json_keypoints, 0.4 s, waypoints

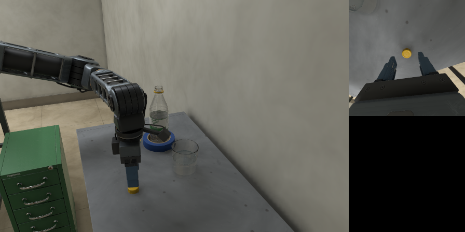R 441 -486 59, 2 0 -100, -87 -50 -1, 59. Camera -74 -826 560, 81 35 -47, 40 -92 1
{"arm": {"points": [439.1, -485.8, 178.5, 475.5, -466.8, 59.1, 407.2, -505.9, 58.0]}}

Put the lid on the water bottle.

{"arm": {"points": [440.6, -483.2, 136.2, 475.9, -464.4, 16.4, 407.6, -503.5, 16.0]}}
